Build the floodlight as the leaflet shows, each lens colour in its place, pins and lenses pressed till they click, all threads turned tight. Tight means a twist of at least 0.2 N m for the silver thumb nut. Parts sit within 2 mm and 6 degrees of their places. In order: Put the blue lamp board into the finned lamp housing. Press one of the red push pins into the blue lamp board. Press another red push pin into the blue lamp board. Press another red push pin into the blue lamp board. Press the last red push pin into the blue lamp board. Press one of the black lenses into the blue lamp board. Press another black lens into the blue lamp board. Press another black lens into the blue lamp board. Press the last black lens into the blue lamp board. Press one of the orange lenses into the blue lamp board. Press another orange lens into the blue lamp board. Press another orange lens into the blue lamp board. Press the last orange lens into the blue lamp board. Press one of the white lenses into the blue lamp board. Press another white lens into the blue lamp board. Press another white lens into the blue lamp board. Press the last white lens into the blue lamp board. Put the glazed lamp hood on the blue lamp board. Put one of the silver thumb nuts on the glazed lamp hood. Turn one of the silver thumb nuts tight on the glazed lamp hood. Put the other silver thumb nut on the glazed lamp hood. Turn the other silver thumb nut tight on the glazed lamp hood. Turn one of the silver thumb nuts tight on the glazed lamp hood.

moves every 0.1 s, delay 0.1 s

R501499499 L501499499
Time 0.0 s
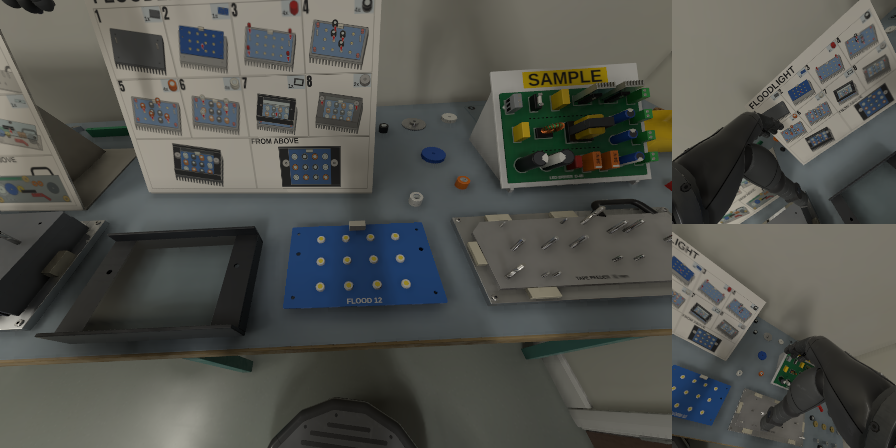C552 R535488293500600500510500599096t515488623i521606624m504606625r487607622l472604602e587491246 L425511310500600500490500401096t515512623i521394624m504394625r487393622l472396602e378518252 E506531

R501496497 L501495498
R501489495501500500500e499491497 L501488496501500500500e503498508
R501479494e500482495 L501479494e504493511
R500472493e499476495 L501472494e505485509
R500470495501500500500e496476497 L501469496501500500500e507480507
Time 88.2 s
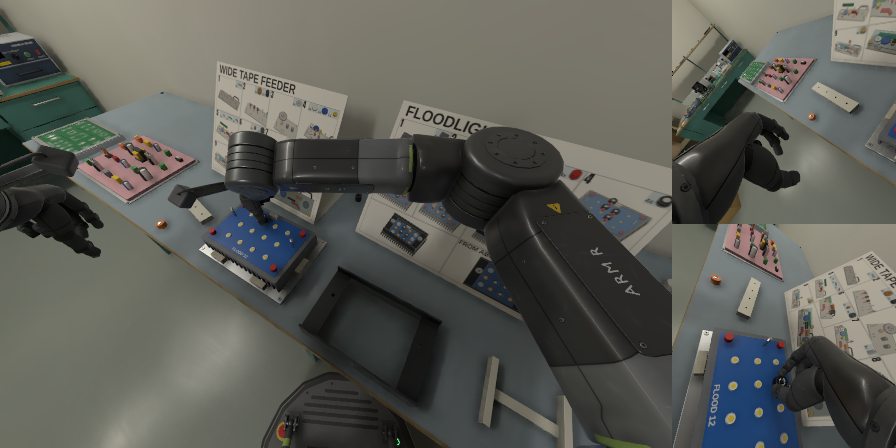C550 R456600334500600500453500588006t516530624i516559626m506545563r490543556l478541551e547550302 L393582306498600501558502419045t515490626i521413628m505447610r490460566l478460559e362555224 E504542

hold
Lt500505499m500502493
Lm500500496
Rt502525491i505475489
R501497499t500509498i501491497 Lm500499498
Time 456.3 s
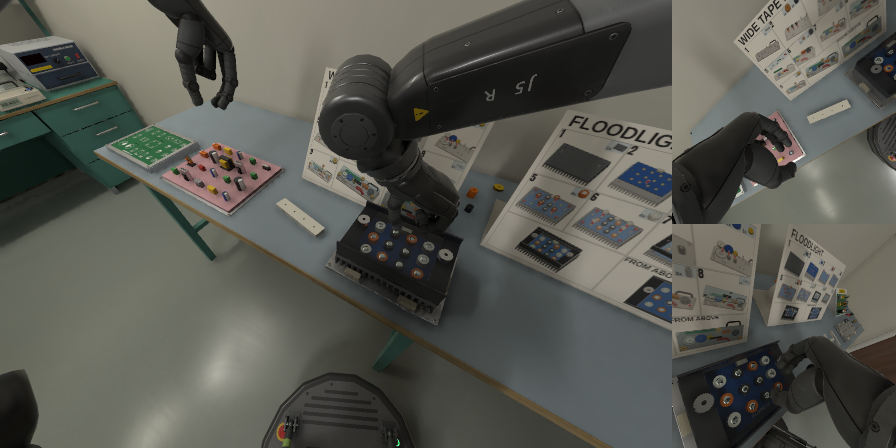C550 R533579308499600500600501508031t515524625i524571626m506570625r490540566l479539559e572504280 L447543348474591466454458422023t515472624i523434625m507434626r490459566l479460559e404522291 E504542

R540515489500486499500e538504486
R529519492499490500500e528510494
R518521496499494500500e516511501
R510523497500497500500e510516508
R505522498e504516511
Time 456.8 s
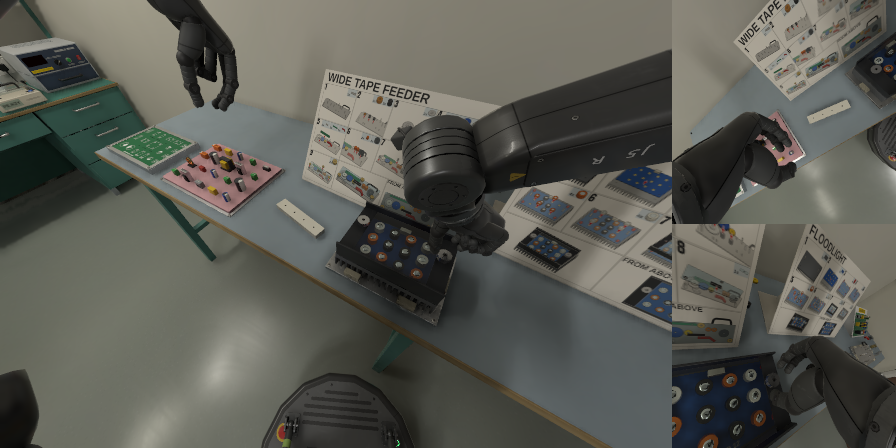C550 R549589305499600499596501527033t515523624i524571626m506571626r490540566l479539560e589506274 L446544349474591466454458422023t515472624i523434625m507434626r490459566l479460559e404522292 E504542

R502520498e500513511
R501512498
hold
hold
R500499499500499500500i500500499
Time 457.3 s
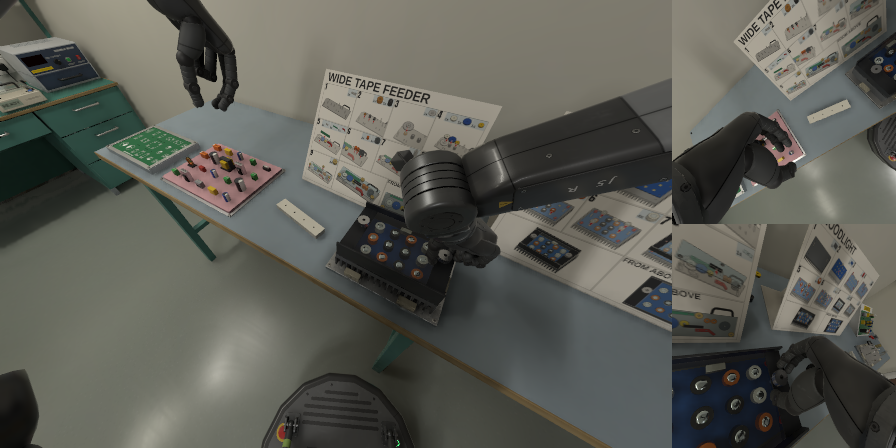C550 R550596305500600500596500527033t515523624i524571626m506571626r490540566l479539560e591511278 L447544349474591466454458422023t515472624i523434625m507434626r490459566l479460559e404522292 E504542

hold
hold
hold
R500499501t500506500i500496501m500494500
R500498502500499500500t500511500i500490501m500488500
R501499501500498500500t500512500i500489500m500487500
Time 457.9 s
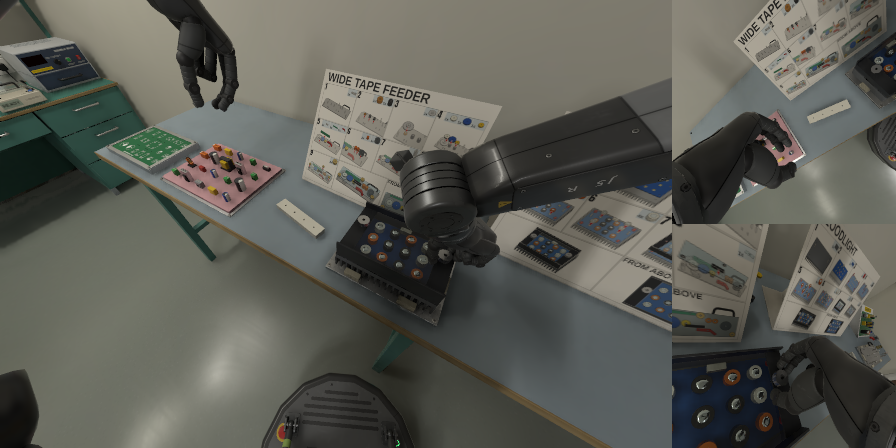C550 R550596305500600500596501528028t515525624i524569626m506568626r490540566l479539560e591511278 L446544349474591466454458422023t515472624i523434625m507434626r490459566l479460559e404522292 E504542

R501499499500498500500t500501499i500499499m500499499
R500499499500498500500t502511496i499498498m500495496r500500498l500500498
R499500499500498500500t503524490i498492496m500490493r500500497
R500499499500500500500t503530487i498487495m499486492l501500497
R500498499501502500500t503528488m499486493r500500497
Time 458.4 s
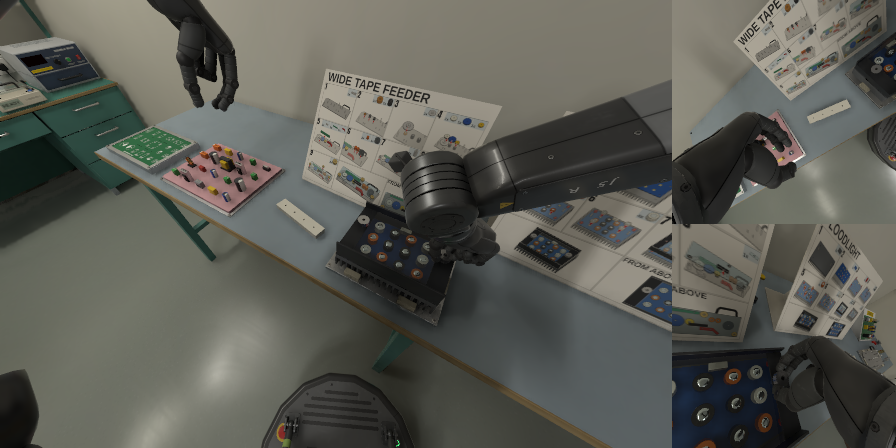C550 R550596305500600499595500531018t515532623i523564625m506564625r490540564l479539558e591511278 L447544349474591466454458422023t515472624i523434625m507434626r490459566l479460559e404522292 E504542

R501498500501505500500t503529488i498486495m499483493r500500497l501501497
R501498499500507500500t503526490i498488496m500485494r500500497
R501498499500512500500t504529488i498486496m500484494r500500497l500500498
R501498499500515500500i498487496m500484493r500500497l500500498
R501498499500517500500l500500498
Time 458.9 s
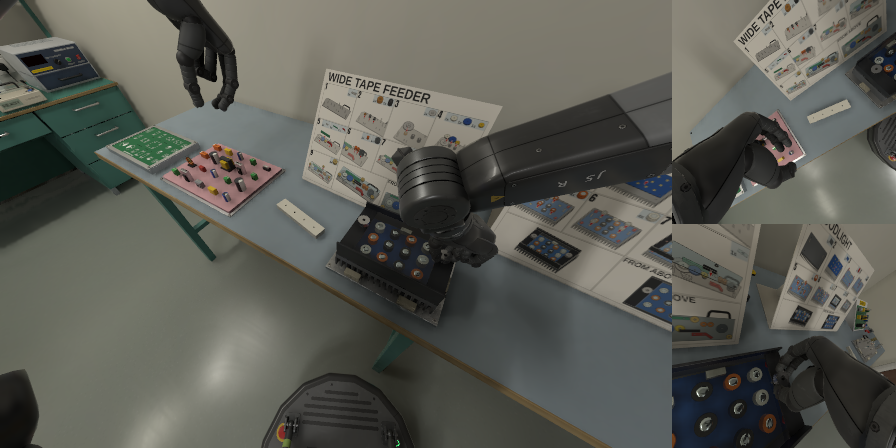C550 R550596305500600500598500518017t513532623i524563625m505564625r490540560l479540554e590511279 L447544349474591466454458422023t515472624i523434625m507434626r490459566l479460559e404522292 E504542

R501499499500517500500t507529487m500483492r500501498l500501498
R501499499500518500500
R501498498500518500500
R501498498500518500500t511530488m500482492r499501499l500501499e494501503
R501499498500517500500
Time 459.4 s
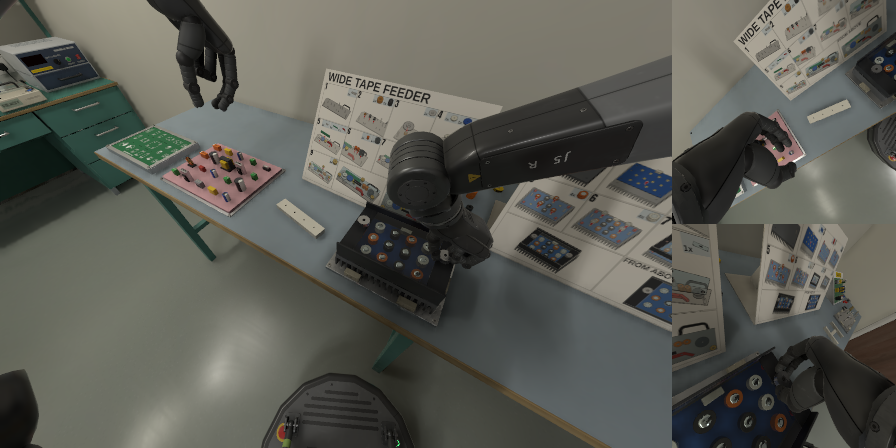C550 R550596306500600500599500488016t511532623i524561624m505565625r491541557l479541552e587512281 L447544349474591466454458422023t515472624i523434625m507434626r490459566l479460559e404522291 E504542

R501499498500511500500
Rt511529487r500502499
hold
hold
R501499498500508501500
R501499498500516501500
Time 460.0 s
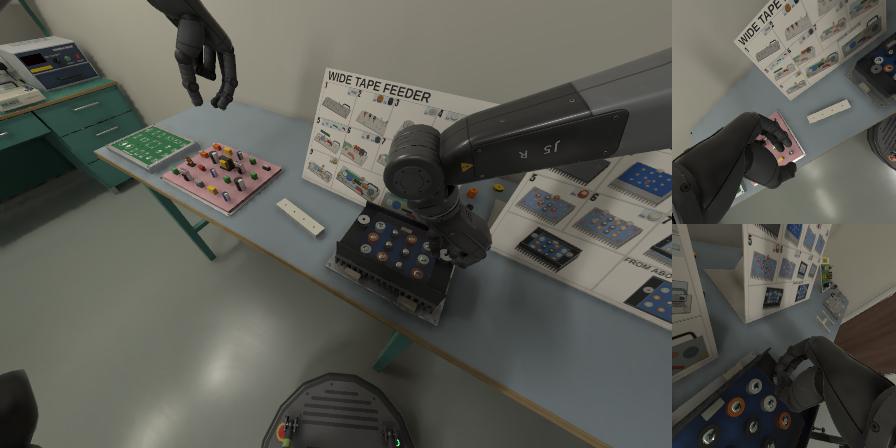C550 R550596305500600500597500476016t511532623i524562624m506565625r490543556l478542551e586512282 L446543348474591466454458422023t515472624i523434625m507434626r490459566l479460559e404522291 E504542

R501499499500520500500t512530487
R501499499500519500500
R501499499500513500500
Rt515530487
hold
